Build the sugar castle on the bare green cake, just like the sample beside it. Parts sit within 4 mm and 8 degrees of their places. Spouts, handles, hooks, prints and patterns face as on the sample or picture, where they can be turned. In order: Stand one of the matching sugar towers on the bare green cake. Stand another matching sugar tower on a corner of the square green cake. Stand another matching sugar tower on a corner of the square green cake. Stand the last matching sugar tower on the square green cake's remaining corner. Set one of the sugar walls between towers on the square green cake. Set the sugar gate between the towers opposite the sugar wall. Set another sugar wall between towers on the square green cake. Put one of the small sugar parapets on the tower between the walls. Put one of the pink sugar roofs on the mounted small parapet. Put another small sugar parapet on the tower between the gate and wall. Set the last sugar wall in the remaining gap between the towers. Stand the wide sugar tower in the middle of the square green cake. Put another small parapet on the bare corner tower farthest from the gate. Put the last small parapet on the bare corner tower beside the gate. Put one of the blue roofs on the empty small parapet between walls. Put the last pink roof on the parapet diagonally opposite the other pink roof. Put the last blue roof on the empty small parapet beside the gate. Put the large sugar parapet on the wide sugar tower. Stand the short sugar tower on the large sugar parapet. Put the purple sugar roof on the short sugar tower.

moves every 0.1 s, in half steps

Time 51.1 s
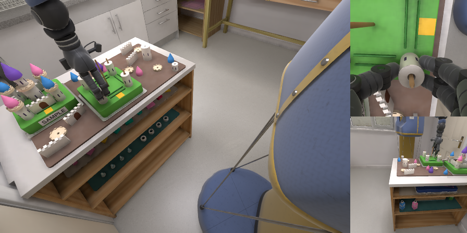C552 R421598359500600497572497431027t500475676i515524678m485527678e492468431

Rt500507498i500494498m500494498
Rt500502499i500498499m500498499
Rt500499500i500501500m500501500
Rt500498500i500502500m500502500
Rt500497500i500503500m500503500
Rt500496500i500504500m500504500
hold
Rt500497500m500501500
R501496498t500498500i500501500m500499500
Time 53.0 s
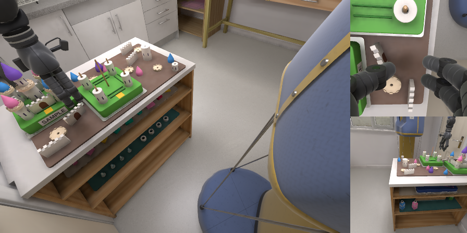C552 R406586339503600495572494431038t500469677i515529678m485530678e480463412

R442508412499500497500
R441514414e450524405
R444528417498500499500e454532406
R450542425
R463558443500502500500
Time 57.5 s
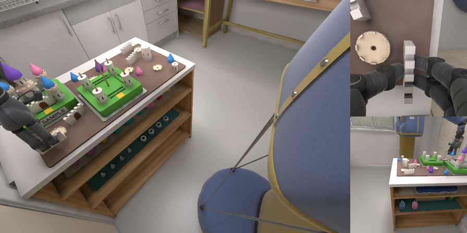C552 R388605313506600494572492431008t500484676i515514678m485515678e465481381

R507398522
R512398534500498500500
R517406550
R520418566
R522436582
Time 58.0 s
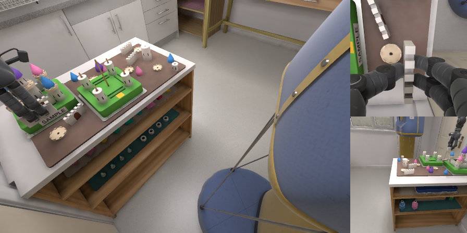C552 R392581326505600494572492431008t500484676i515514678m485515678e471464393

R526450589e535466565
R528464596e537472566
R529478599501498498500e538480566
R530488602e540488567
R530494602e541492565
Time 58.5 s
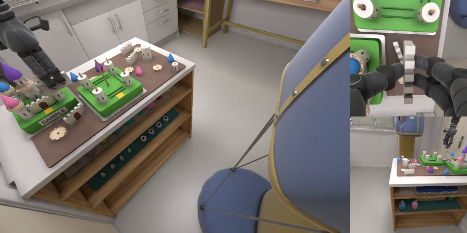C552 R398575352505600494573492432008t500484676i515514678m485515678e482457412

R530496602
R529496601
R530498602501498498500
R530498602
R529498599e544496551
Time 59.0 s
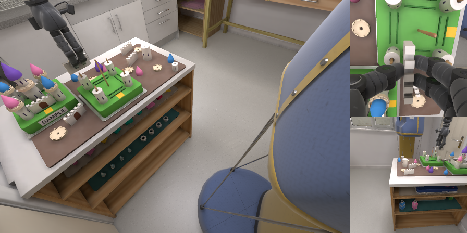C552 R406575380506600494573491433008t500484676i515514678m485515678e494455429

R526504591e536500542
R520524564e522512529
R511544536
R504548512
R502536501
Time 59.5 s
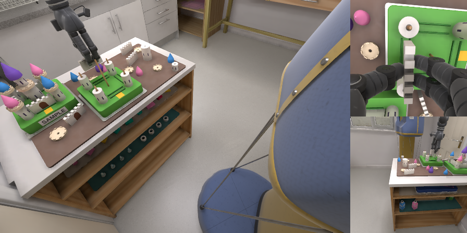C552 R409584393507600494573491433008t500484676i515514678m485515678e499459437

R501518496
hold
hold
hold
hold
hold
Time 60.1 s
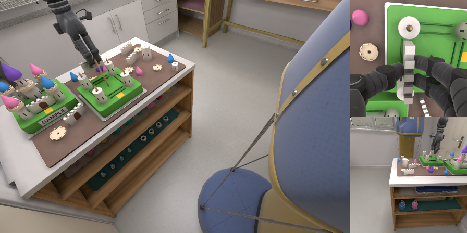C552 R409585393506600494573491433008t500484676i515514678m485515678e499460437

R499496496
hold
R499496496
hold
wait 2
R503500497500502500500
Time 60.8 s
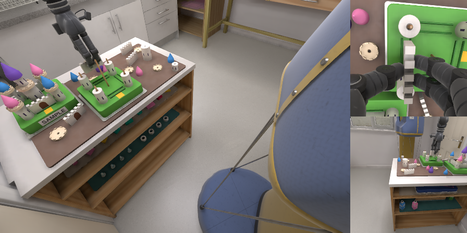C552 R408585392506600494573491433008t500484676i515514678m485515678e498460437

R503504497500506500500
R503506497
R501508498501504503500
R501514498
R501522496500500500500
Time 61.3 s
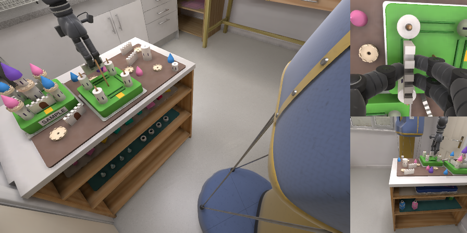C552 R409588392505600494571492430008t500484676i515514678m485515678e499462438

R501534496
R501544496
R501546498
R501538498
R501528496
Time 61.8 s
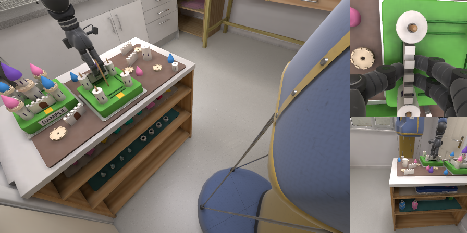C552 R409599392506600494571491430008t500484676i515514678m485515678e497470437

R501516496
hold
hold
R501498496
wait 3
R503498499
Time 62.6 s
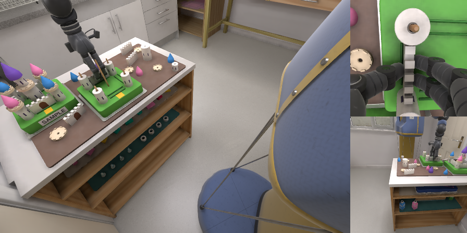C552 R409601392506600494571492430008t500484676i515514678m485515678e496471437

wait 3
Rt500504499i500497499m500497499
Rt500499500i500499500m500499500
Rt500498500i500501500m500502500
Rt500497500i500503500m500503500
Ri500503500m500503500
hold
Ri500503500
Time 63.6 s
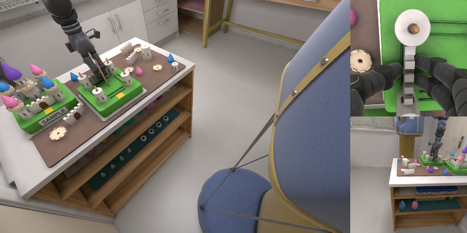C552 R409602392506600494571492430015t500480676i515517678m485518678e497471437

Rt500499500m500501500
R501490496i500502500m500501500
R501476498e498488495
R501452498m500501500e503470497
R501422498
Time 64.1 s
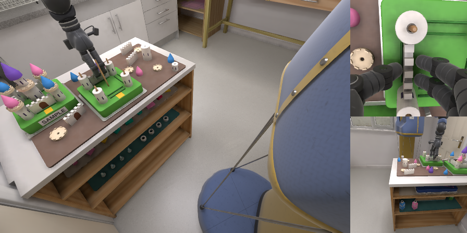C552 R409597392506600494571492430018t500479676i515519678m485519678e497468437

R500404494t500499500
R498396489503496497500
R490412469508492494500
R479440444511488493500e448452423
R470470422513484492500e432448392
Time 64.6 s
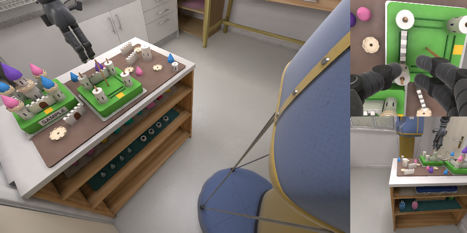C552 R407575387508600498574493434019t500478676i515520678m485520678e495453430

R467488412515482493500e424460376
R466496408515482493500e425482375
R466502403515482493500
R464508403517482493500
R467526406519480494500
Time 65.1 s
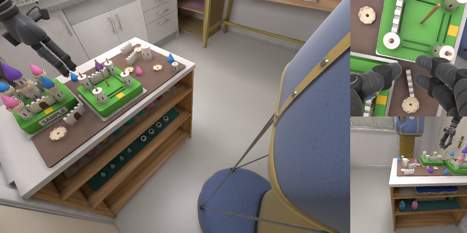C552 R398575364514598514584496446019t500478676i515520678m485520678e477448397

R469544411518480496500
R475564426516480495500
R481580445516482495500
R487588464516484497500e464566407
R493584477515486501500
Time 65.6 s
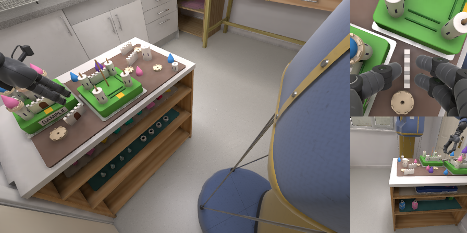C552 R392593347515594530592498460019t500478676i515520678m485520678e464461368

R499564489508490501500
R502540494e491548490
R502516501e496532505
hold
R502496501
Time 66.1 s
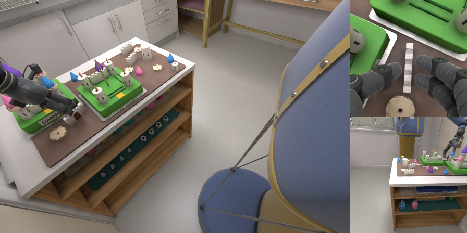C552 R391603346514593534593500464019t500478676i515520678m485520678e462469364

hold
hold
hold
R502496501
hold
R502496501
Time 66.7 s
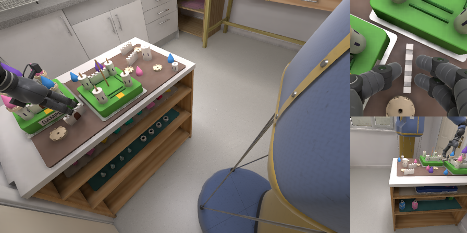C552 R391603346513593534593500464019t500478676i515520678m485520678e462468364

hold
hold
R503510499t500499500i500502500m500502500
R504524499502500501500
R503538499m500501500
R503546499
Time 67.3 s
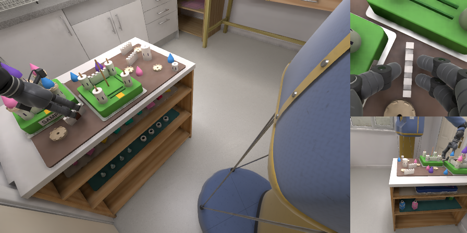C552 R391609346514593535593500464021t500478676i515521678m485521678e462472364

R503538499
R503524499
R501508498
hold
hold
R503498499
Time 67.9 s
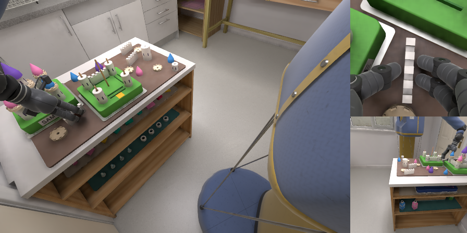C552 R391614346513593535593500464021t500478676i515521678m485521678e461477363

Rt500503500i500496500m500496500
Rt500504500i500495500m500495500
Rt500504500i500495500m500495500
Rt500504500i500495500m500495500
Rt500504500i500495500m500495500
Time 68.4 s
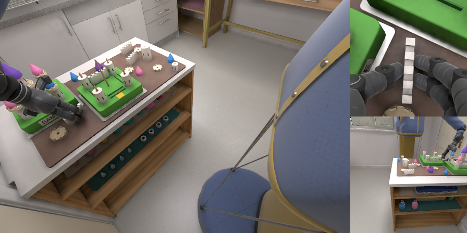C552 R391614346513593535593500464011t500482676i515516678m485516678e461477363

Rt500501500i500494500m500495500
Rt500502499i500498499m500499499
Rt500506498i500496498m500496498
Rt500510496i500494497m500494497
Rt500510496
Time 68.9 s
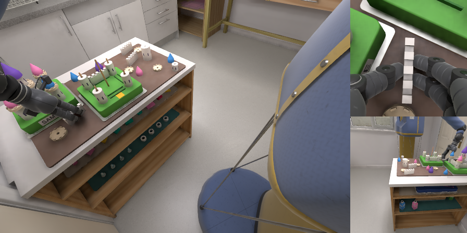C552 R391614346513593535593500464008t500483676i515514678m485514678e461477363

R503494499t500510496i500493497m500492497
R503482499
R502466501i500492497
R504438501500504500500
R509416503500508500500
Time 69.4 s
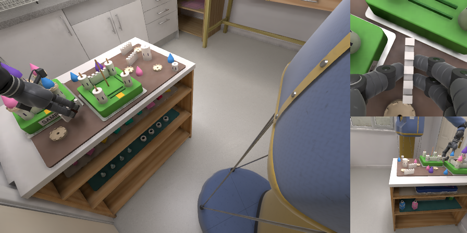C552 R392605346514593535593500462008t500484676i515514678m485514678e462472364

R516402508500512500500
R525404513500516500500e516426514
R536410519498516499500e520416515
R547420525501516498500e525424526
R557434530499516497500e529428533
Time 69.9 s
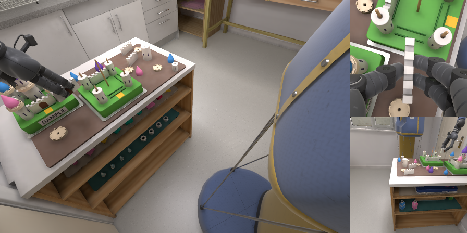C552 R400583351517593533587501451008t500484676i515514678m485514678e468451371

R565446537499516497500e532434543
R578458544501518498500e535450563
R587472547501518498500e538454566
R591486550499518497500e540454562
R589498548499518497500e537472566
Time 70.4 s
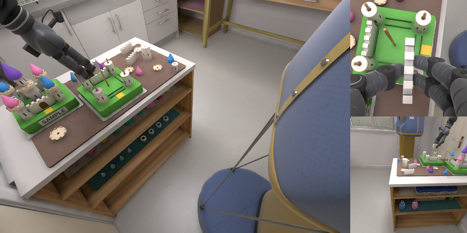C552 R421575364522593529579501438008t500484676i515514678m485514678e478434387

R577524541501516498500e523506563
R555544530501512498500e508530549
R531548515501508498500e495536526
R513538505
R504518499
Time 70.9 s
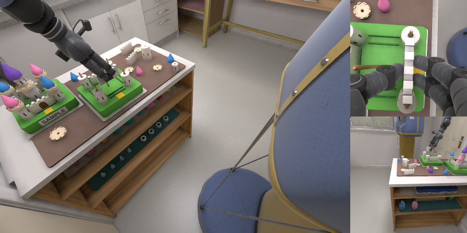C552 R431585369525593528574500432008t500484676i515514678m485514678e481438398

R503504497
hold
hold
hold
hold
R499498496
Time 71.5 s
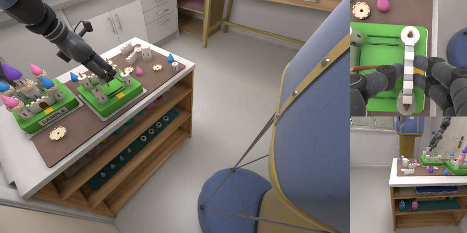C552 R431585369525593527574500432008t500484676i515514678m485514678e481439398

hold
R499498496
hold
hold
hold
R501500498498502499500
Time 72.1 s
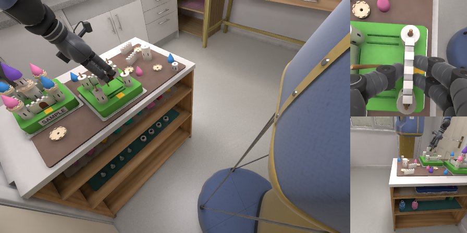C552 R431586369525593527574500432008t500484676i515514678m485514678e480439398

R503504499499502497500
R503508499499502497500
R501512496
R501516496
R501522496
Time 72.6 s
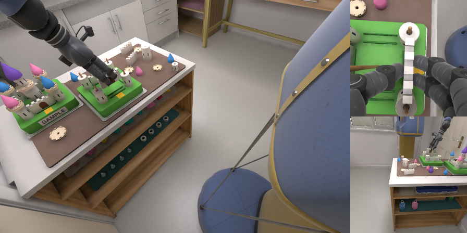C552 R431589369527593526573498431008t500484676i515514678m485514678e479442398

R501534498
R501544498
R501546498
R501538496e486534493
R501526496e489526494
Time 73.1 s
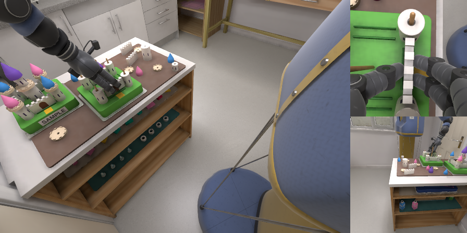C552 R431600369527593526573498431008t500484676i515514678m485514678e476450398

R501514496e493516495
R501506498
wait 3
Rt500505499i500496499m500496499
Rt500500501i500499500m500499500
Rt500499500i500501500m500502500
Rt500497500i500503500m500503500
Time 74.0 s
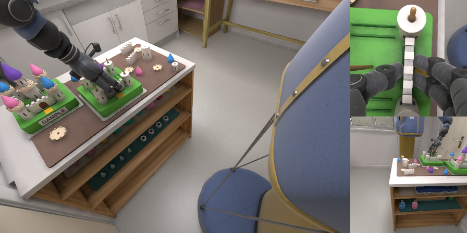C552 R431602369527593526573498431010t500482677i515515679m485515678e476451398

Rt500496499i500504499m500504499
Rt500495500i500506500m500505500
Rt500497500
Ri500503500
R501488496
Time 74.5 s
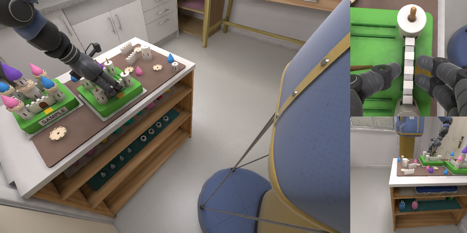C552 R431602369527593526573498431021t500477677i515521678m485521678e476451398

R501472496
R501446496
R501416498
R502392501e526430498
R502386505e531422496
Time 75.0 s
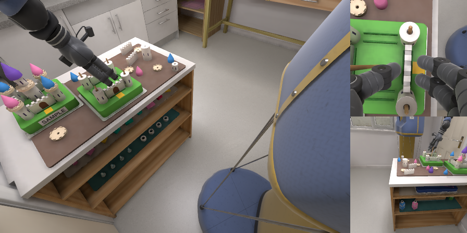C552 R431586369526593526573499431021t500477677i515521678m485521678e480440399

R498396525
R494418555501496498500
R492450584501494498500
R489478604501494498500
R489494612500494500500
